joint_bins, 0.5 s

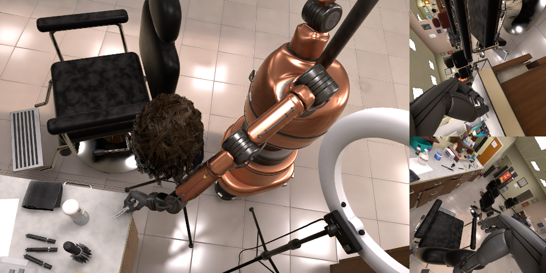R joints -40 29 0 66 -40 70 42, 509 39 1421, 0 0 -100, 100 0 0, 81, tips 13 -10 103, 18 89 104, 3 90 105, -11 90 102. L joints 53 84 -4 36 -87 -35 -14, 553 629 843, 52 60 -61, -76 65 0, 1, tips 13 -30 104, 14 -50 105, 6 -38 53, -8 -36 47. Torso joints 257. Camera 355 889 2078, -1 -46 -89, -97 -22 13

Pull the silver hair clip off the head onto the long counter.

128 128 128 128 128 128 128 255 128 128 128 128 128 128 128 128 128 128 128 128 128 131 126 123 126 128 132 0 128 128 128 128 128 128 128 128 128 128 128 128 128
